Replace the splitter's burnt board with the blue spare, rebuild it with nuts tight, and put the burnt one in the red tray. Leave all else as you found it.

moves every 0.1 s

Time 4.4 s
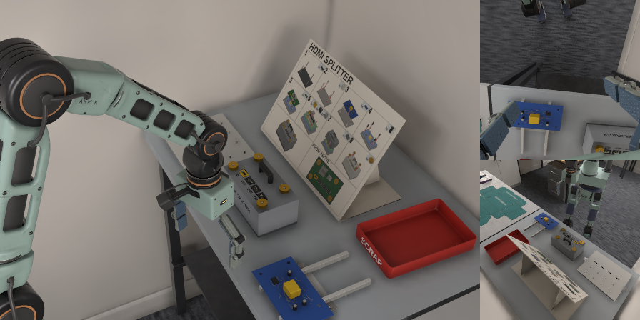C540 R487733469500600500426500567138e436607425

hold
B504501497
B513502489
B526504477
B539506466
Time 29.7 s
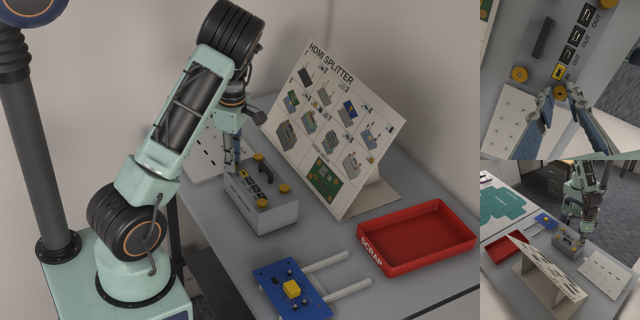C540 R499750556501600500473500404023e501625487

R499500499500441501500
R499500499500441500500
R500500499500441500500
R500499499500445500510
R500499499500466500507
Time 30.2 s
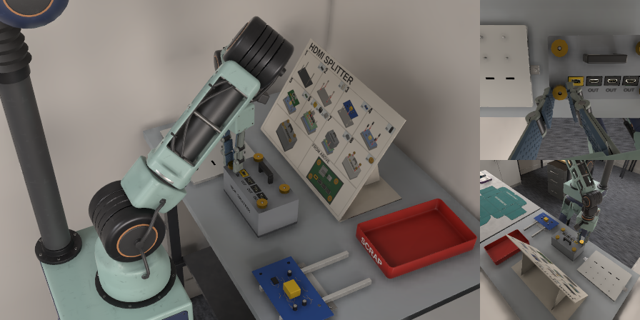C540 R499750556501600500573500432024e512631483

hold
hold
R500501500500500501500
hold
hold
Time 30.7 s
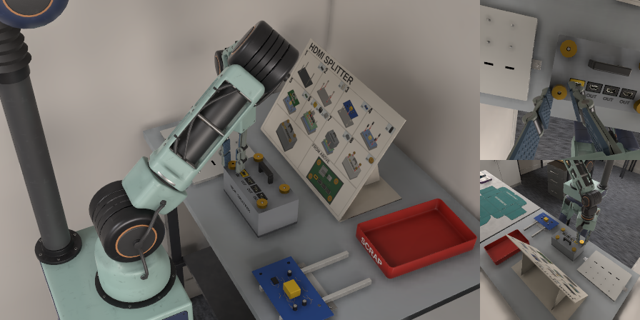C540 R499750556500600500580500441031e513632483

hold
R499500500499525500500
R499500500499550500500
R499500501500559500500
R500500500500559500500
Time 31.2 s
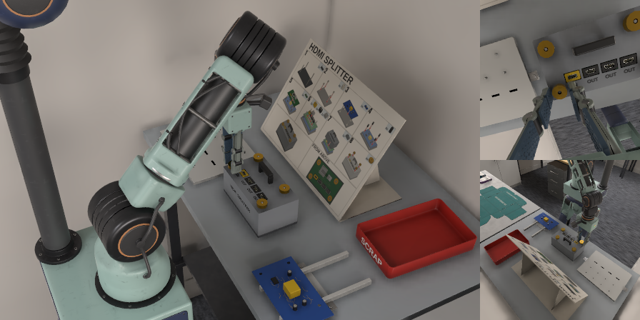C540 R499750556500600500533500405031e507628485

R500500500500558500500
R500500500500559500500
R500500500500560500500
R500500500500560500500
R500499500500559500500
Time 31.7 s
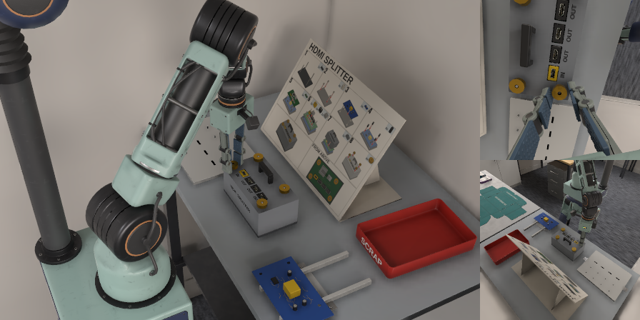C540 R499750556500600500429500430031e496622489

R500500500500558501500
R500500501500558501500
R500500500500559500500
R500500500500558500500
R500500500500558500500
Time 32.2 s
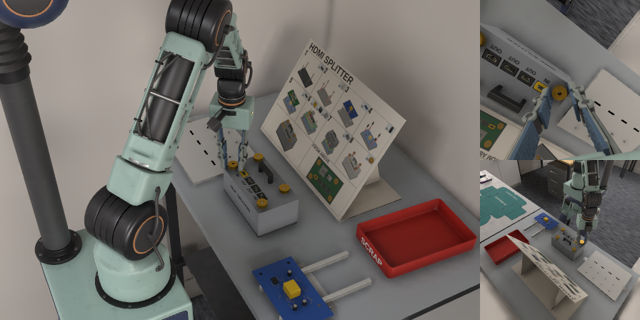C540 R499750556500600501406500533031e486620493

R501500500499559500500
R500500500500559500500e487499505
R500500500500558500500
R501500500500559501500
R500500500500559500500
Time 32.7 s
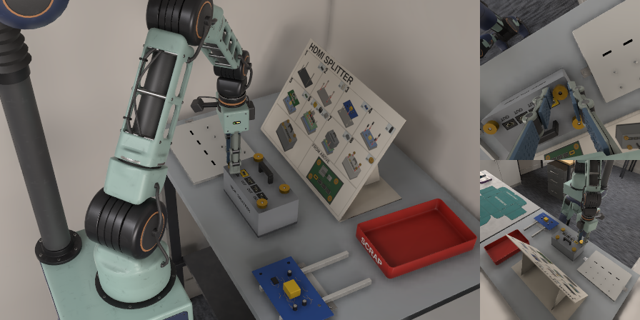C540 R499750556500600500489500599031e478619496

R500500500500559500500
R500500500500558500500
R501500500500559500500
R500500500500559500500
R499500499500555500488
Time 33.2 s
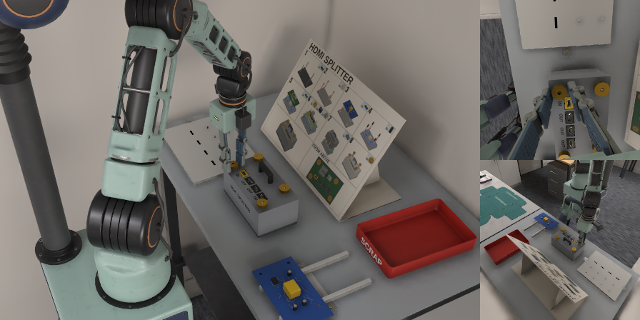C540 R499749556500600500585500553031e469619500

R500500499500534500500
R500500500500512500500
hold
R500500500500495500500
R500500500500474500500
